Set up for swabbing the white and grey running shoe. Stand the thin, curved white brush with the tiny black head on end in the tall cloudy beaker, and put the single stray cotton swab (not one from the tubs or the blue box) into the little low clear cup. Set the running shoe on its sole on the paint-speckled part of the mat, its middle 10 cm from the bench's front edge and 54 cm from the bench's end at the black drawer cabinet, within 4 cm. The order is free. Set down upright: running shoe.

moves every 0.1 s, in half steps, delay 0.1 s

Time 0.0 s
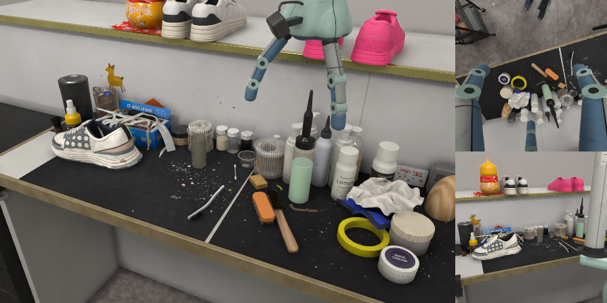C529 R527553377500600499468501595142t500418647i571541647m429541647e468460322

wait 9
Rt500501500i499500500m501500500
R495506508t500512500i490494500m510494500
R491516517
R485528530500496500500t500511499i491495499m509495499
R479540543500492500500t500507499i491495499m509495499
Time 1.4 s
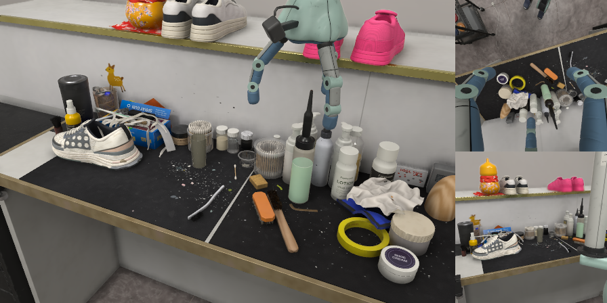C529 R526555380500600499468501595126t500429647i561535647m439535647e468460323

R473550556502486499500t500506500i490495500m510495500
R470554562502480499500t500505500i490494500m510494500
R469558565501474497500t500506500i489494500m511494500
R471560564501470497500t500507500i490494500m510494500
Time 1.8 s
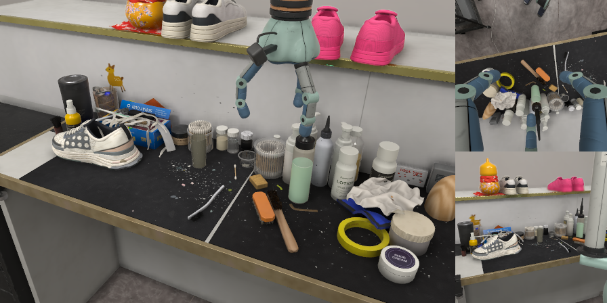C529 R520567392500600499456501590104t500437647i550529647m450529647e470464331

R473558563502468499500t500508500i490494500m510494500
R475558564503468498500t500508500i490494496m510494496
R477558563503468498500t500509500i490494493m510494493
R477560563502466496500t500509500i489494488m511494488
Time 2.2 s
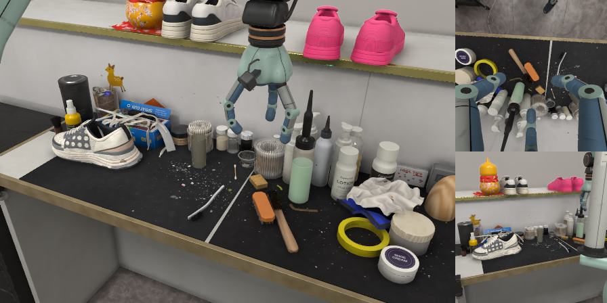C529 R515580406502600500436501577078t500446646i538522645m462522645e472471341

R477560563502466496500t500510499i489494490m511494490
R479558562503468498500t500512493i490494493m510494493
R481560561502468499500t500512490i491494497m509494497
R481560561501468497500t500512488i491495499m509495499
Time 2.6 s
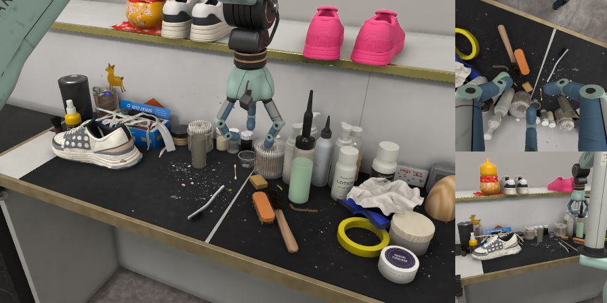C529 R510593420503600502419501558049t500460643i525515634m475515633e473481353

R481560561502468496500t500511492i495497499m505497499
R482562562503468498500t500508496i495497500m505497500
R482562560503468498500t500506499i496498500m504498500
R484562559503468498500t500505500
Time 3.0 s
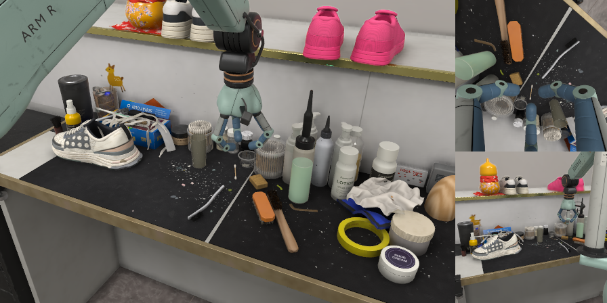C529 R506606433504600504407502536030t500473633i518510633m482510633e473494364

R485556553502472496500t500505500
R486548546501478497500t500507500
R490536534502484499500
R494522520502490499500t500501499i498499499m502499499
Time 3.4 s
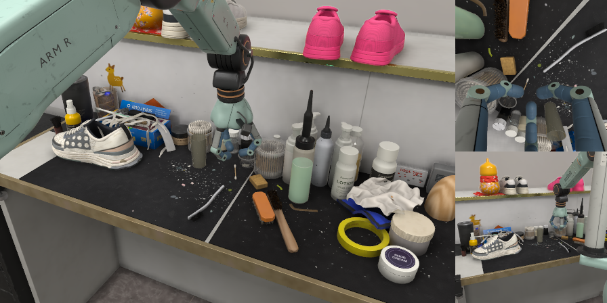C529 R502618444505600505402504517021t500480633i515509633m485509633e472508372

R496510509502494499500t500502498i495497497m505497497
Rt500501500i500499500m500499500
Ri501501501m499501501
hold
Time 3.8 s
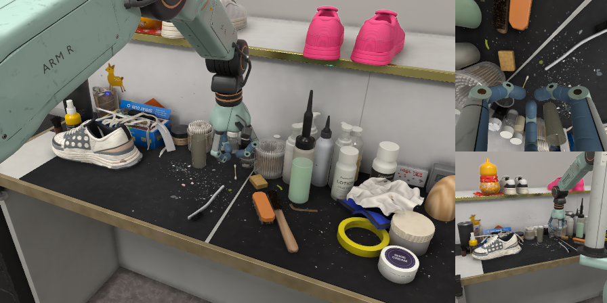C529 R502620446505600506401504514016t500482632i513507632m487507632e472511374

hold
R501510502i501500500m499500500
R500524504
R501542509
R504552514
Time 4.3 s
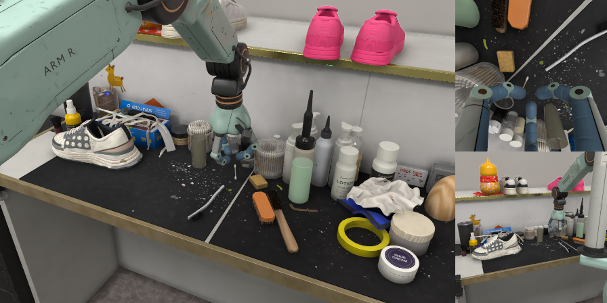C529 R502623447505600506401504514019t500482633i515509633m485509633e472513375

R507558515
R508554514
R506540510
R506526506
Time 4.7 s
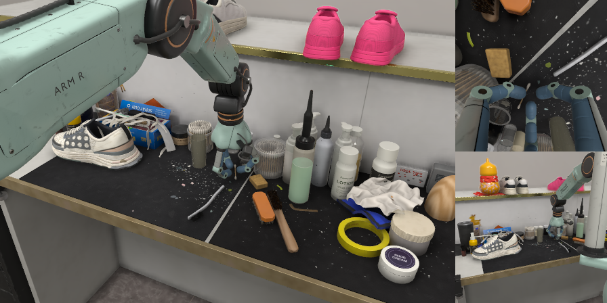C529 R503634450505600506401504514019t500482633i515509633m485509633e473525378

R505514504
R504510502
hold
hold
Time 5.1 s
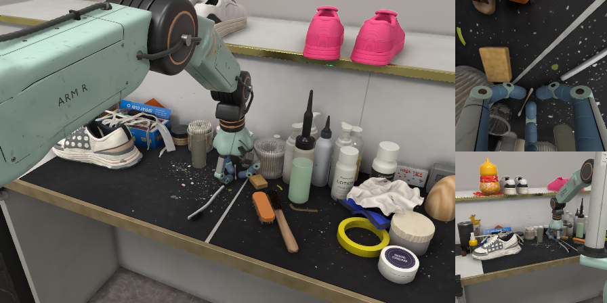C529 R504638451505600506401504514019t500482633i515509632m485509633e473530378

Rt500505500i497498501m504498500
hold
Rt500505500m504498500
Rt500504500i497498501m504497500
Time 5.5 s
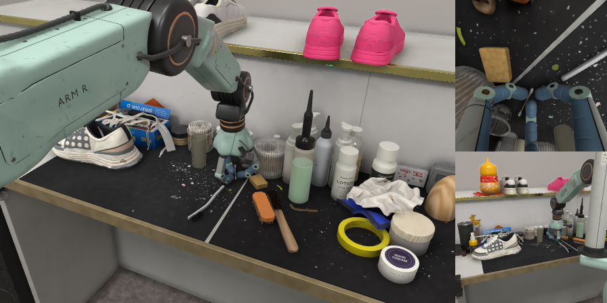C529 R504638451505600506401504514013t500486633i513508631m488507633e473530378

Rt500504500i497498501m504497500
Rt500504500i497498501m504498500
Rt500504500i497498501m504498500
Rt500504500i497498501m504498500
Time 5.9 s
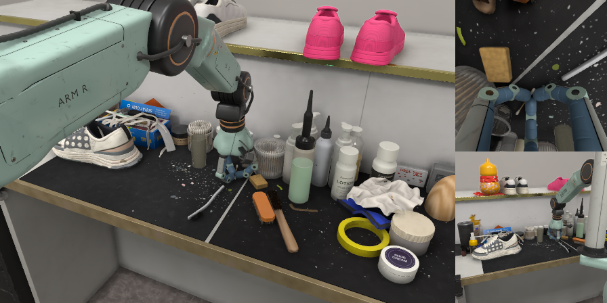C529 R504638451505600506401504514005t500491632i511506632m492505633e473530378

Rt500499500i496498501m504497500
hold
Ri496497500
Ri496497500
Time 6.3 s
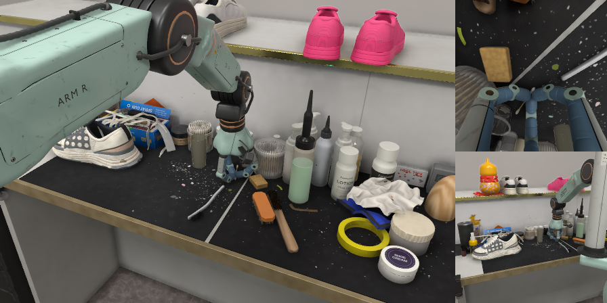C529 R504638451505600506401504514001t500490633i509505633m495503633e473530378

Ri496498500
Rt500501499i499500499m502499498
Rt500503498i496498497m505498496
Rt500504498m506497496
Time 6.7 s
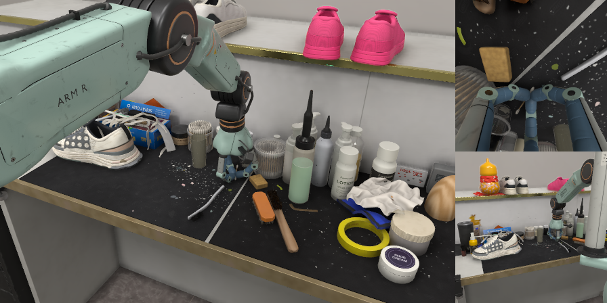C529 R504638451505600506401504514001t500490633i508504632m495503633e473530378

hold
R499502498
R496496498t500503498
R493488497499496498500
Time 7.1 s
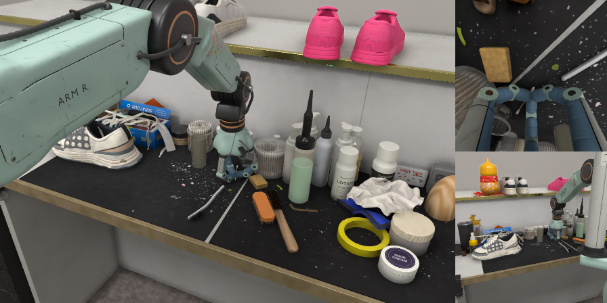C529 R504638451505600506401504514000t500490632i507504632m496503633e473530378

R491478493498492497500i496497497
R491470489494488494500
R490464487490482492500
R490466487486474488500
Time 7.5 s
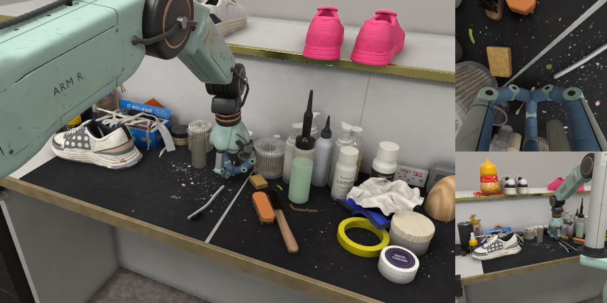C529 R502633449508600503400507506000t500490632i507504632m496503633e472524378

R492468486485470486500
R493472492485470486500
R497476495484470484500
R499478498484468484500
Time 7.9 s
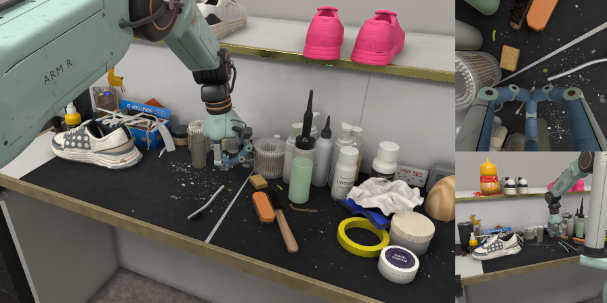C529 R501626446518598495403517483000t500490632i507504632m496503633e467519379

R498478501484468484500
R499478503484470484500
R501480506484468484500
R504484507485468486500
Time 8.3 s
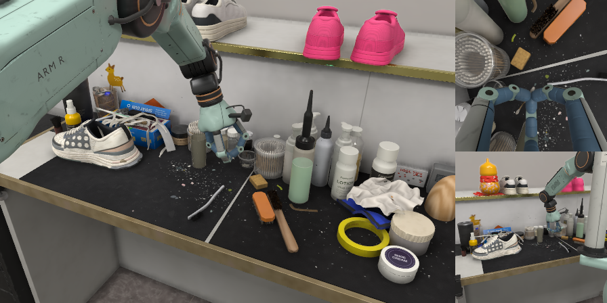C529 R501621446531594489413524458000t500490632i507504632m496503633e463518380

R503484510485468486500
R504486511485470483500
R506488513485468483500
R507490515484468484500
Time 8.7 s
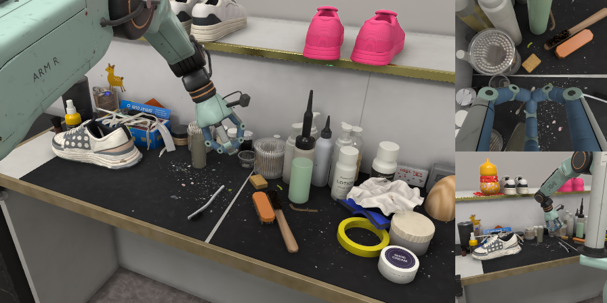C529 R503617449545589488429527435000t500490632i507504632m496503633e459519382

R508490514484470484500
R509492515486468485500
R509492518486468485500
R509494518484468484500
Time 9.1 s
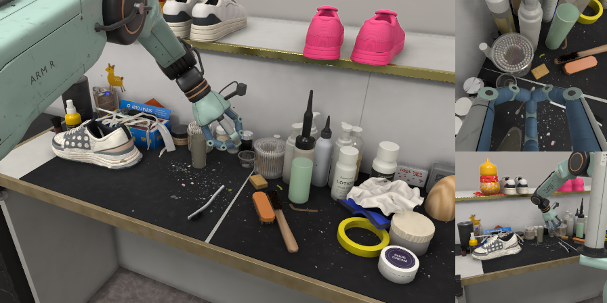C529 R505615452557582490450525417000t500490632i507504632m496503633e456521383

R510496517484468484500
R510496517485468483500
R510496517486468485500
R510498520486470485500
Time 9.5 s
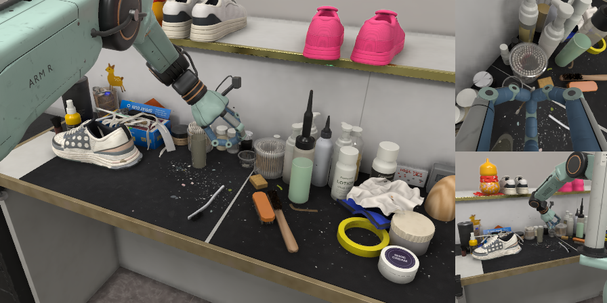C529 R508614456568573496474519405000t500490632i507504632m496503633e454524384

R510500520485470483500
R511502519484468484500
R511500519485468486500
R512502516486468485500
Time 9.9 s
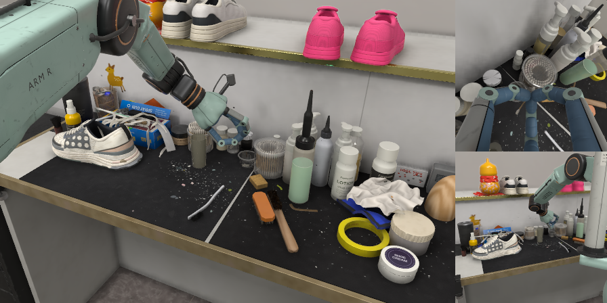C529 R510613461576565505499508400000t500490632i507504632m496503633e453526385

R512502516486468485500
R512504516485468486500
R509504515484468484500
R508506514485468483500
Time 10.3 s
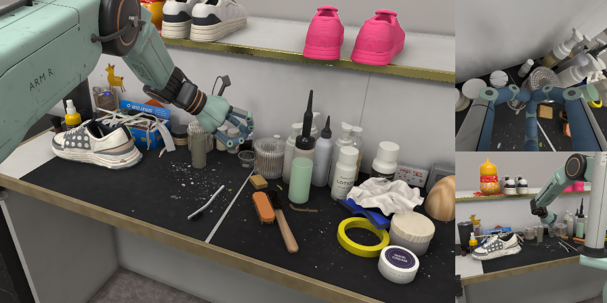C529 R513614465580558517524495403000t500490632i507504632m496503633e453526385

R510506513486468485500
R509506511487472487500
R508506509489476490500
R506506506491482493500
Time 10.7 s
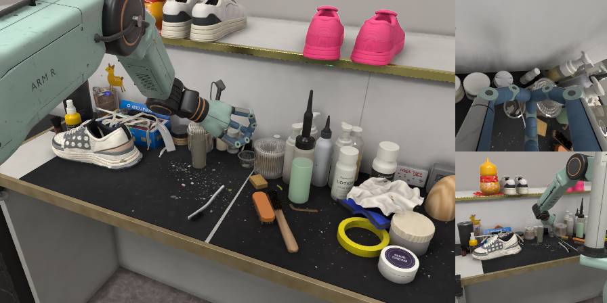C529 R515615468581552529544481412000t500490632i507504632m496503633e455526384

R505504504495490496500
R502502503498496497500
hold
hold
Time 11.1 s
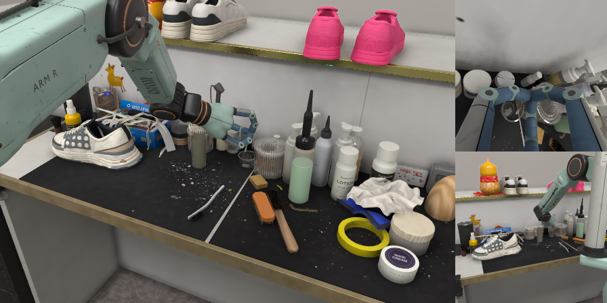C529 R516616469580550533549477416000t500490632i507504632m496503633e456526384

R502504499
R502508499498500501500
R503514501497498502500
R503520501496498500500
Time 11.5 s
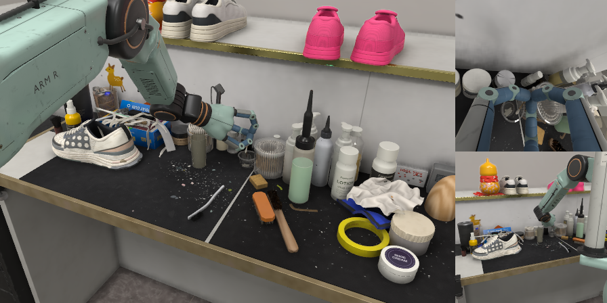C529 R516617469580551533549476416000t500490632i507504632m496503633e456527384

R502524499
R500522500498500501500
R501518502498500501500
R500516500
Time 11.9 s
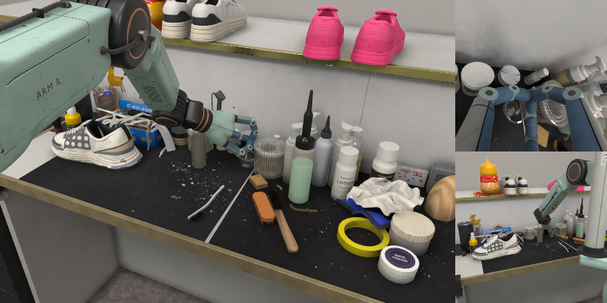C529 R516622469579552532550475417000t500490632i507504632m496503633e456530385

R500510500t500501499i498499498m501499498
Rt500497500i502501500m496502499
Rt500495500i505503500m492504500
Rt500495500m493504500
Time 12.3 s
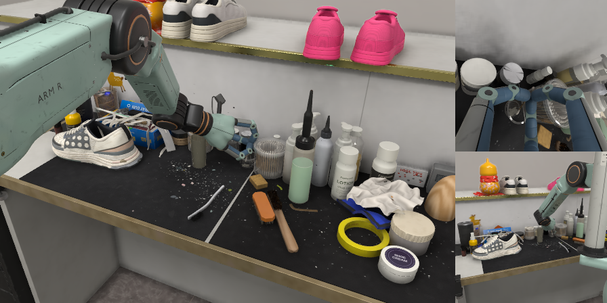C529 R516623469579552532550475417003t500489632i508505632m493504632e456533385

Rt500497500
hold
Ri501501500
Rt500498500i502501500m498501500
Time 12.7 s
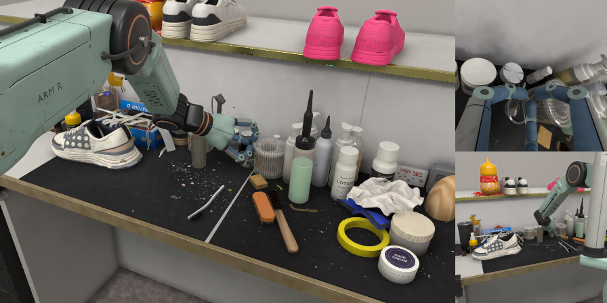C529 R516623469579552532550475417013t500485632i512507632m488507633e456532385

R500496500
R498492501500502500500
R496486498503506501500
R493484492507510503500
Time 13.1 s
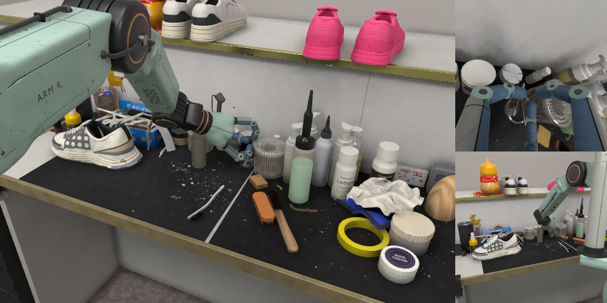C529 R516622469580552531549475416017t500483632i514508632m486508633e456532385

R489484490510518505500
R487484487511524507500
R487488482514530508500
R488492479516532507500t500494500i505503500m495503500
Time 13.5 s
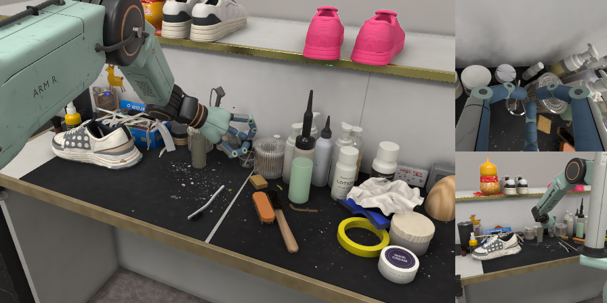C529 R514619466582553523537484409017t500483632i514508632m486508633e454529385

R488496479517534509500t500488501i511506500m489507500
R486496480515534510500
R485496479515532510500t500493500m493504500
R487496478517532509500
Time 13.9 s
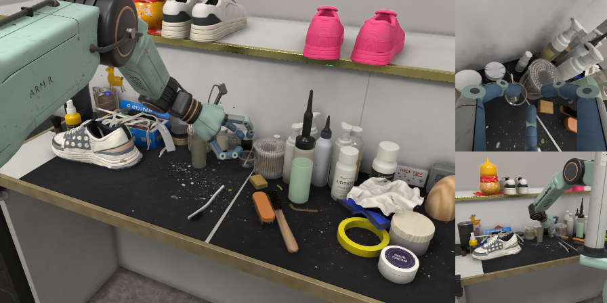C529 R511618461582556510513497401038t500472633i523513632m477514633e452530386

R487498478517534509500
R487500478514534508500
R485500479514532508500
R485500479517532509500
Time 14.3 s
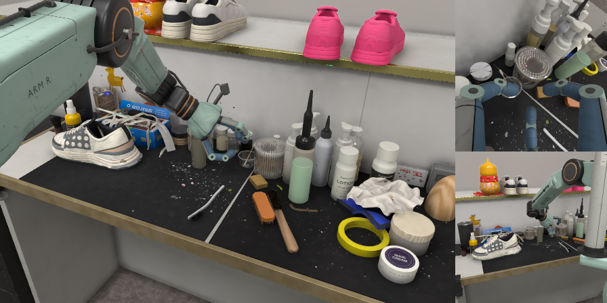C529 R508617456579561496488510401042t500471633i525514632m475514633e450530386

R486500476517532509500
R487502475515532510500
R486502476515532510500
R485502474515534510500
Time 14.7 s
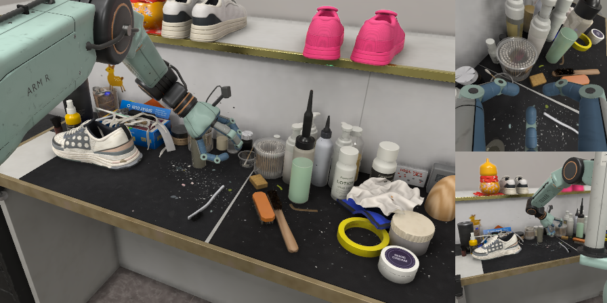C529 R504618450573567486464521409042t500471633i525514632m475514633e450529386

R485504474515534510500
R487504475517532509500
R487506475517532509500
R485506474515532510500
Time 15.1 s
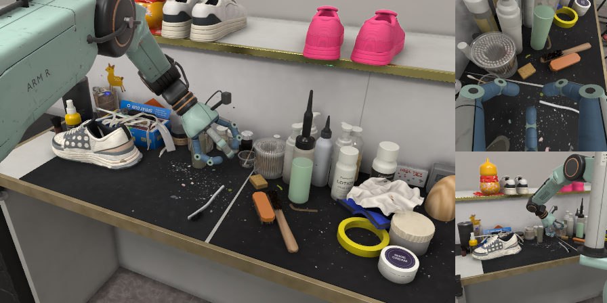C529 R501619444564574478441528424042t500471633i525514632m475514633e451526385

R485506474515534510500
R487506475515534510500
R486508473515534510500
R486506473517532509500
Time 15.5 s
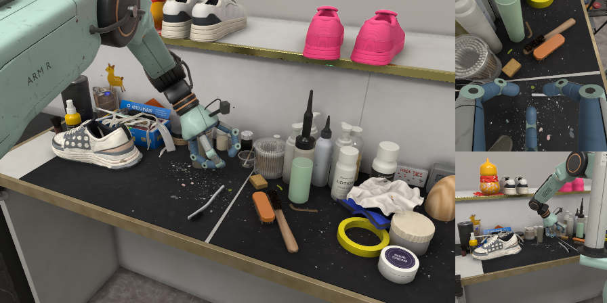C529 R497621438552581472422531445042t500471633i525514632m475514633e453522384

R486508473517532509500
R486508473515532510500
R486510473515532510500
R486510476517534509500
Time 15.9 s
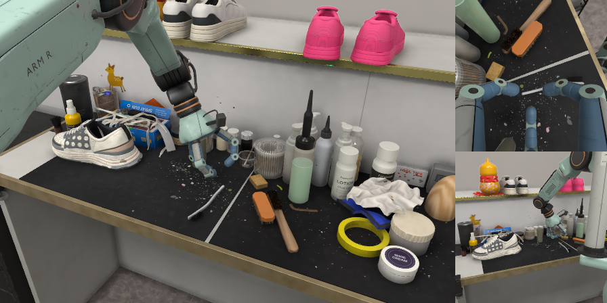C529 R494623433540587472410532470042t500471633i525514632m475514633e456516382

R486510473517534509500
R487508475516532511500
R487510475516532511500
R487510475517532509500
